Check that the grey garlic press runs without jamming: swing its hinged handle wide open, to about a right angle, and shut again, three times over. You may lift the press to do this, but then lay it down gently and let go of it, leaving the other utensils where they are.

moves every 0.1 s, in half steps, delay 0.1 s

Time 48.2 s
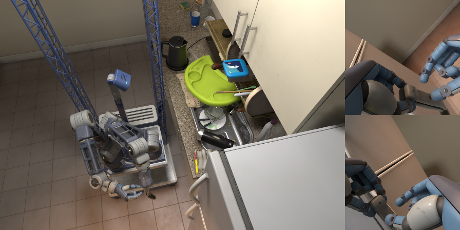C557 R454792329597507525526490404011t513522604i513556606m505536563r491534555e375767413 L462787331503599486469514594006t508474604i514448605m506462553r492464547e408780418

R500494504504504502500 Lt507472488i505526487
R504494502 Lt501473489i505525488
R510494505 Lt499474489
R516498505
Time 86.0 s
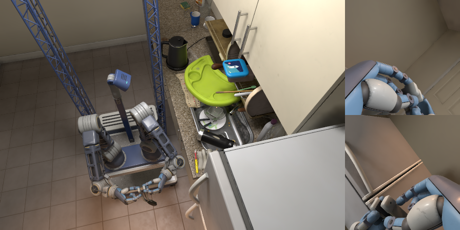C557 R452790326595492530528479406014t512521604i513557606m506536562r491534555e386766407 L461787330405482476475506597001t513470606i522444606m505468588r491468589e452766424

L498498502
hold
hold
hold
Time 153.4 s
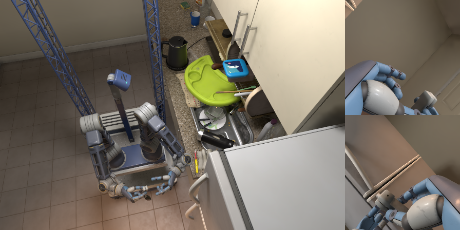C557 R460794329595486528526486405003t516529604i514552605m506538552r492536547e389766407 L473791333406484470468509594050t513502605i517418606m504460581r491466555e458766422

Lm501502491
Lm500501495
Lm500501496
hold
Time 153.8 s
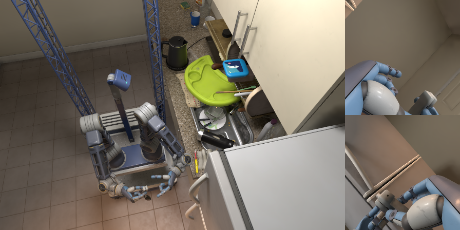C557 R460794329595486528526486405003t516529604i514552605m506538552r492536547e389766407 L473791333406484470468509594060t513510603i513411604m505464565r491466555e458766422

hold
Rt503523490
hold
hold
hold
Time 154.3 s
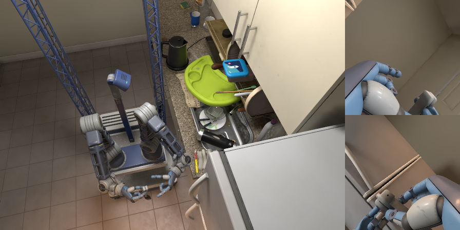C557 R460794329595486528526486405003t517529604i514551605m506538552r492536547e389766407 L473791333406484470468509594060t513510603i513411604m505464563r491466555e458766422

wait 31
Rt501523490
hold
hold
hold
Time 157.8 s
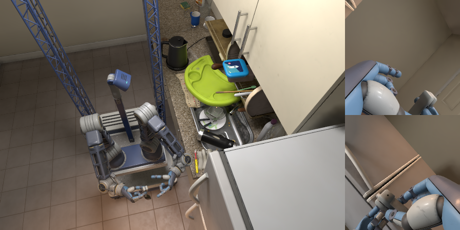C557 R460794329595486528526486405003t517529604i514551605m506538552r492536547e389766407 L473791333406484470468509594060t513510603i513411604m505464563r491466555e458766422

hold
L494496502t500493502i499507502
L490496499502498498500t500483502i499518502
L488496499t500484501
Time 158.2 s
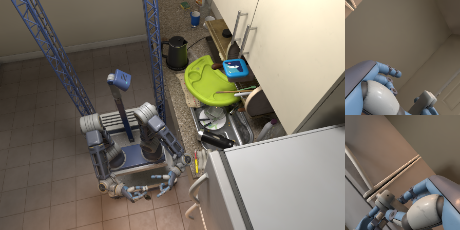C557 R460794329595486528526486405003t516529604i514551605m506538552r492536547e389766407 L473791333406484470468509594059t513509603i513412604m505464563r491466555e457766423

L486494499t500488500i500512500
L486494497500498498500t500491500i500510500
L484494497502498498500t500488500i500511500
L482494499502498498500t500488499i501510499m500500499e476502502
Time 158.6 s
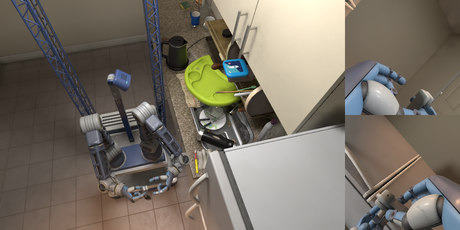C557 R460794329595486528526486405003t516529604i514551605m506538552r492536547e389766407 L470790332406486468467509594032t513492605i512431606m505464563r491466555e455766424

L482494499502498498500t500498500i500504500
R500496504 L484494497t500497500i500501500
L484494497500500498500t501489498i502513497m500500499
L486496497t500498500i500501500m500500501
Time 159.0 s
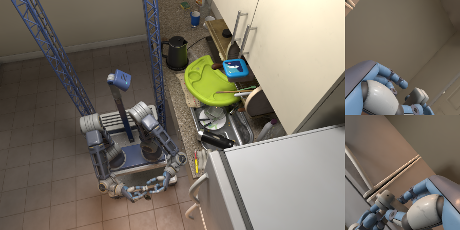C557 R460793329595485528526486405003t516529604i514551605m506538552r492536547e388766407 L467789331407488467466508594020t513484605i513439605m505464562r491466555e450766424

L486496499
L488496499
L490498499
L490498499
